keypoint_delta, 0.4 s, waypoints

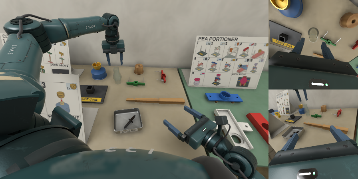R 175 404 245, -53 24 81, 84 0 55, 110. L -108 357 566, -1 100 0, 99 1 16, 58. Base. Head 32 46. Camera 512, 0 72 70, 100 0 0

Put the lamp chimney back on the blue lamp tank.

R500500500 L499541502500499499500500499 B500500500 E499500
